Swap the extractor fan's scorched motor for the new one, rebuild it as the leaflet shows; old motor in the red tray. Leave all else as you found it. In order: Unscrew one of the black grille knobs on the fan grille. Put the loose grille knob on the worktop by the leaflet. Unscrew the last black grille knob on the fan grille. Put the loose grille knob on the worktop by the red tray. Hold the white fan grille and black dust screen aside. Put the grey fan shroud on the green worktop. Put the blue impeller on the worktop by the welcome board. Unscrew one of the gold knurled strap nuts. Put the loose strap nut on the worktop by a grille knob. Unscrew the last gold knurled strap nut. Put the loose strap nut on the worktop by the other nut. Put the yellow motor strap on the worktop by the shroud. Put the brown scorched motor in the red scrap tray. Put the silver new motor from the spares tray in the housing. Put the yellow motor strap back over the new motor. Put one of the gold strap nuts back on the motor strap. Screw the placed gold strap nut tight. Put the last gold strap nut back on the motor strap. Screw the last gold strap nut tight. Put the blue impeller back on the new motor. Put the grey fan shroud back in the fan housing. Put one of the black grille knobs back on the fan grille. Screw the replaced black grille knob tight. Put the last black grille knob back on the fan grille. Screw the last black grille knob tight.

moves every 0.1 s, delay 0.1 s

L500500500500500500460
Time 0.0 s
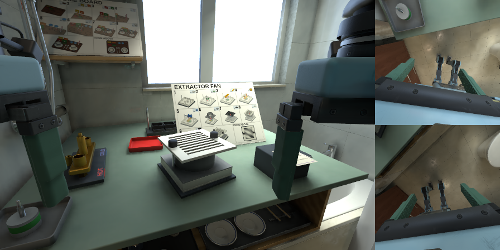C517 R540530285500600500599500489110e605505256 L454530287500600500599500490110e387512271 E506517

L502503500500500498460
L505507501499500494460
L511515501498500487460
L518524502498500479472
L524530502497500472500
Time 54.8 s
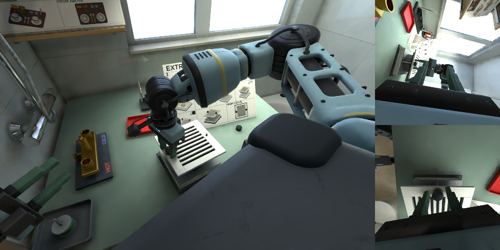C543 R485610335500600500430500572040e559537349 L431582303546500589500400500045e376577182 E461543

hold
R500500500
hold
hold
R500500500500478500500e499497500
R500500500500455500500
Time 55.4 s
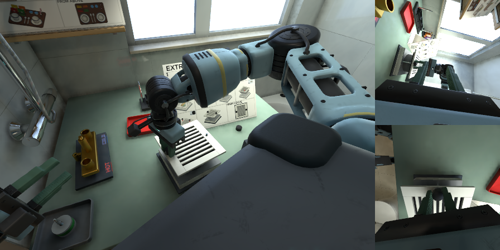C543 R485610335500600500428500569025e559537349 L431582303546500589500400500045e376577182 E461543

R500500500500446500500
R499500501500445500500
R499500501500446500500e500499500
R498500501500446501500
R498500501500446501500
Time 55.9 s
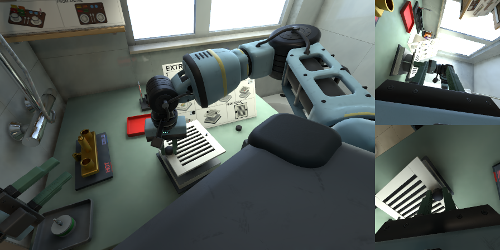C543 R486610335500600500402500478025e559537349 L431582303546500589500400500045e376578183 E461543

R497500501500446501500e499500500
R496500501500445501500
R496500500500445501500
R495500500500445501500
R495500499499445501500e498499500
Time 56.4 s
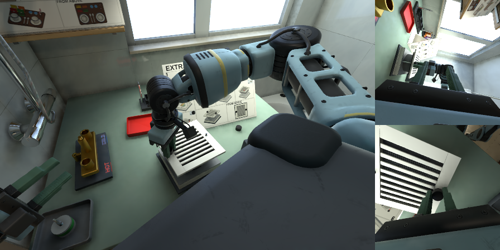C543 R486610336501600500466501406025e559537349 L431582303546500589500400500045e376578182 E461543

R495500498499445501500e497498500
R494500498499445501500e498500500
R494500497499445501500e499502501
R495500496499445501500e498501500
R495500496499445501500e499501500
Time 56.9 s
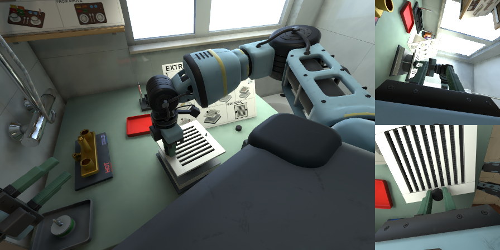C543 R486610336501600501562500421025e559537348 L431582303546500589500400500045e376578182 E461543

R495500495498446501500e499501500
R496500495498445501500e497502500
R496500494498445500500e498502501
R497501494498445500500e498502501
R498501494498445500500e498501500
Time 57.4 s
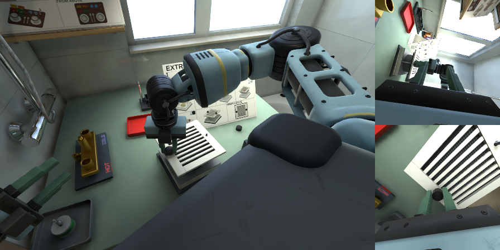C543 R485610336500600501599500510025e559537348 L431582303546500589500400500045e376577182 E461543

R498501494499446500500
R499501494499445500500
R499501495499445500500
R500501495499449500500e498500500
R500501496499467499500
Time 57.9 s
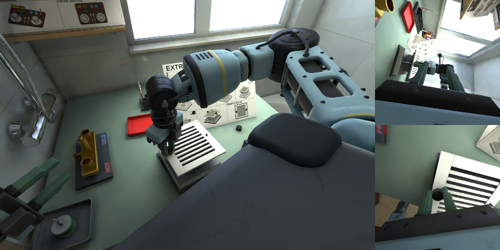C543 R485610336499600501546500589025e559538349 L431582303546500589500400500045e376577182 E461543

R501501496
hold
R501501496499500500500
hold
R501501497499500500514
hold
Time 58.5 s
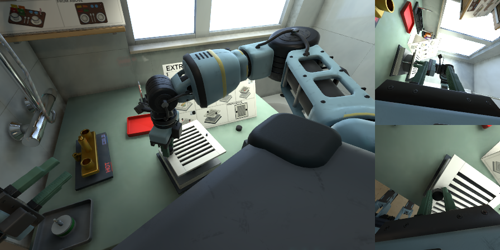C543 R485610336500600501527499596025e559538349 L431582303546500589500400500045e376577182 E461543

hold
hold
R500500500500504500500
R500500500500522500500
R500500500500542500500
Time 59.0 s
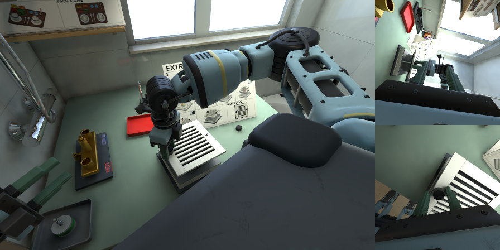C543 R485610335500600500533500594039e559538349 L431582303546500589500400500045e376577182 E461543

R500500500500552500500e499499500
R500500500500554500500
R500500500500555500500
R500500500500554500500e499498500
R500500500500554500500
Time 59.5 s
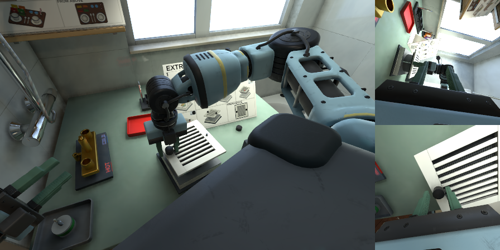C543 R485610335500600500597500526039e559538349 L431582303546500589500400500045e376578182 E461543

R499500500500554500500
R500500500499554500500e500499500
R500500500499554500500 Le500499500
R500500500500554500500
R500500500500555499500
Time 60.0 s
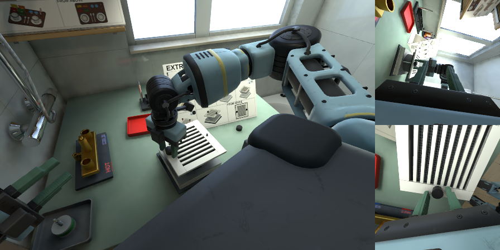C543 R485610335499600500574500433039e559537349 L432582303546500589500400500045e377578182 E461543

R500501499500554499500
R500500500500554500500e500498500
R500500500500554500500
R500500500500555500500
R500500500500555500500
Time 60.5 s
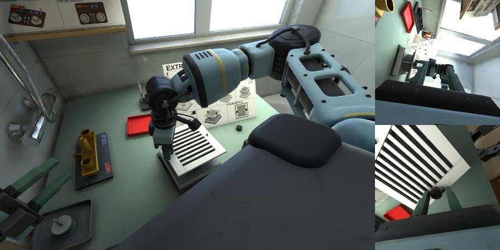C543 R485610335500600500483500401039e559537349 L432582303546500589500400500045e377578182 E461543

R500500500500554500500e500497499
R500500500500554499500
R500500500500554499500
R501501500500554500500
R500500500500554500500e500497500
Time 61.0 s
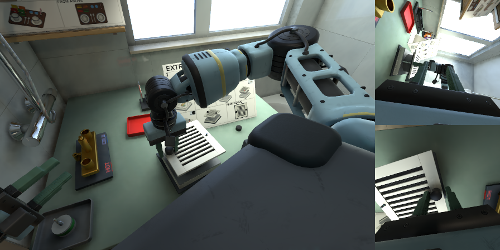C543 R485610335500600500408500462039e559537349 L431582303546500589500400500045e376577183 E461543

R500500500500554500500
R500500500500555499500
R500499500500554499500
R500500500500550500500e499497500
R500500500500532500500
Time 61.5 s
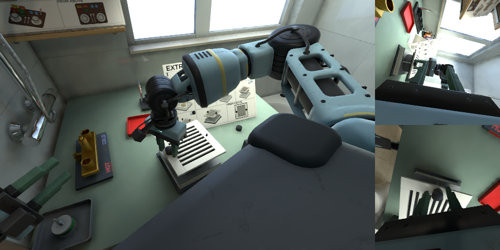C543 R485610335500600500418500557039e559537349 L431582303546500589500400500045e376578182 E461543

hold
hold
R500500500500500500460
hold
hold
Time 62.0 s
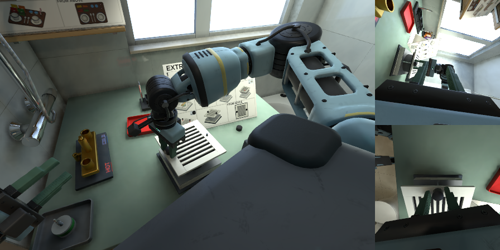C543 R485610335500600500431500572027e559535348 L432582303546500589500400500045e377578182 E461543

hold
R500501500500496500500
R500501500500477500500
R500501500500457500500
R500501500500448500500
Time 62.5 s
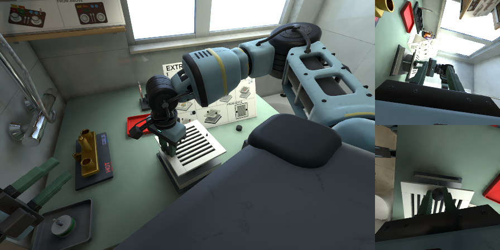C543 R485610335500600500416500554025e559536349 L432582303546500589500400500045e377578182 E461543

R499501500500446500500e500499500
R499501501500446501500
R498501501500445501500
R498501501500445501500
R497501501500445501500e499499500
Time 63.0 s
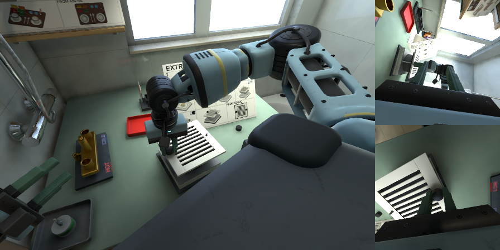C543 R486610335500600500409500459025e559537349 L431582303546500589500400500045e376578183 E461543

R496501500500445501500
R496501500500445501500
R495501500499445501500
R495501499499444501500e498500500
R495501498499445501500e498499500
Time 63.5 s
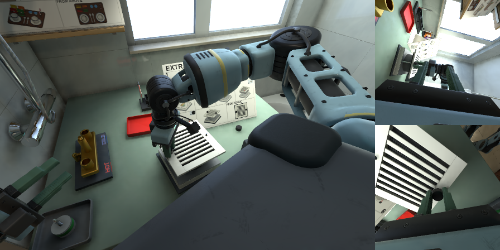C543 R486610336501600500485500401025e559537349 L431582303546500589500400500045e376578182 E461543

R495501498499445501500e498500500
R495501497499445501500e498501500
R495501496499444501500e500502501
R495501496499445501500e499502501
R495501495498445501500e498502501
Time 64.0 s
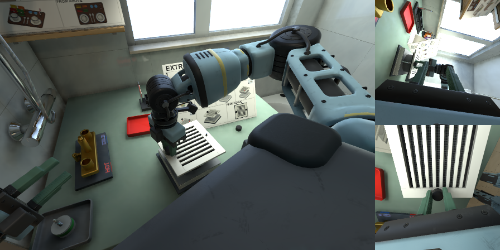C543 R486610336501600501576500435025e559537348 L431582303546500589500400500045e376577182 E461543

R496501495498444501500e499501500
R496501495498444501500e499502500
R497501494499445500500e499502500
R498501494499445500500e499502500
R498501494498445500500e499501500
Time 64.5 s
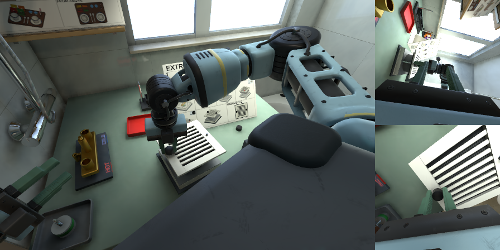C543 R485610336500600501596500529025e559537348 L431582303546500589500400500045e376578182 E461543

R499501495498445500500e499501500
R499501495499444500500e499501501
R500501495499449500500e499502501
R500501496499467500500e499502500 Le500501500
hold
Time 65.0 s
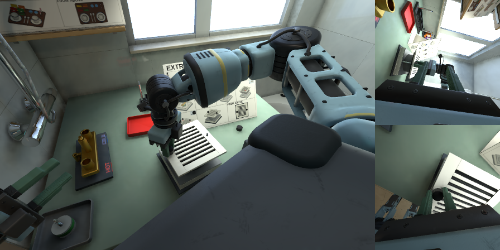C543 R485609336499600501532499595025e560537348 L432582303546500589500400500045e377578182 E461543

hold
hold
R501501497499499500514
hold
hold
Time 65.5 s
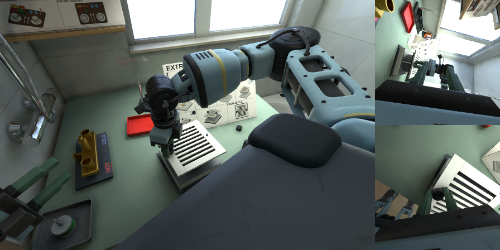C543 R485610335500600500527500596037e559538349 L431582303546500589500400500045e377578182 E461543

hold
R499500500500504500500
R499500500500523500500
R500500500500543500500
R501500500500552500500e500498500
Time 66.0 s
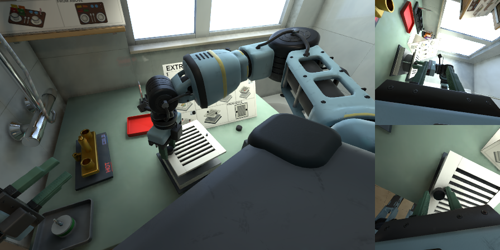C543 R485610335499600500548500588039e559538349 L431582303546500589500400500045e377578182 E461543

R500501500500554499500
R499500500499554500500
R500500500500554500500e501499499
R501500500500554500500
R500500500500554500500
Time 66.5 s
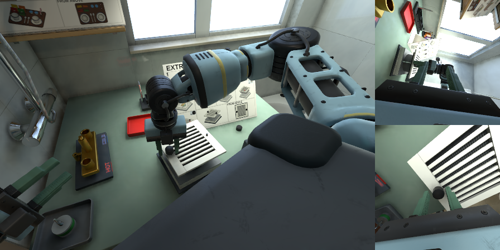C543 R485610336500600500600500507039e559538349 L431582303546500589500400500045e376578183 E461543

R500502500500554500500e499499501
R500500500500554500500
R500499499500554500500
R500499500500554500500e500498499
R500501500500555500500
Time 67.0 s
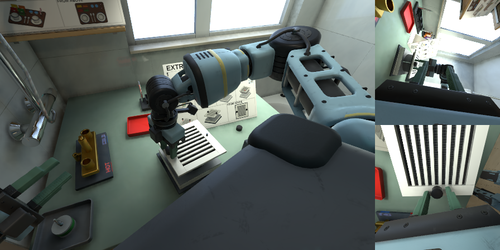C543 R485610335500600500559500419039e559537349 L432582303546500589500400500045e377578182 E461543

R500500500500554500500
R500501500500554500500e499499500
R500500500500554500500
R500500500500553500500
R500500500500554500500e499499500
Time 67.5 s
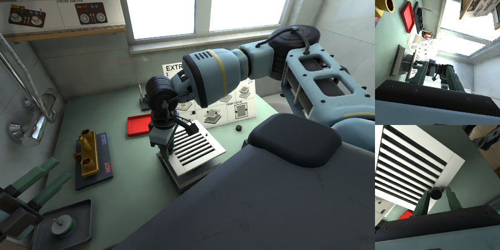C543 R485610335500600500463500407039e559537349 L431582303546500589500400500045e376577183 E461543

R500500500500554500500
R500500500500554500500
R500500500500554499500e499498500
R500500500500555500500
R500500500500554500500
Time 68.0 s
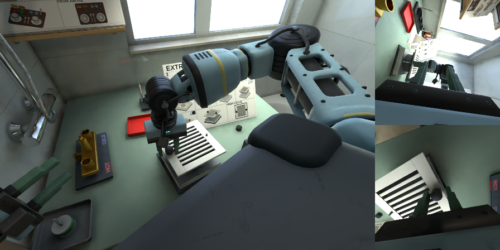C543 R485610335500600500402500481039e559537349 L431582303546500589500400500045e376578182 E461543

R500500500499554500500e500498500
R500500500500554500500
R500500500500550500500
R500500500500532500500
hold
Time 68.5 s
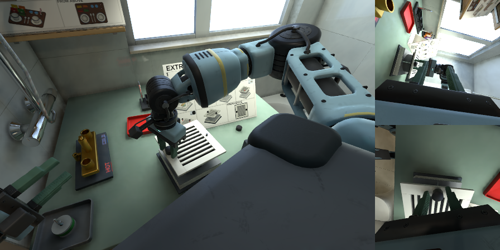C543 R485610335499600500427499569039e559536349 L431582303546500589500400500045e376578182 E461543

hold
R500500500500500500460
hold
hold
hold
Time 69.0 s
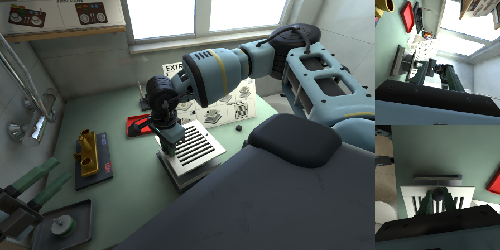C543 R485610335499600500431499572026e559536349 L431582303546500589500400500045e376578182 E461543

R500500500500496500500
R500500500500477500500
R500500500500457500500e499498500
R500500500500448500500
R499500500500447500500
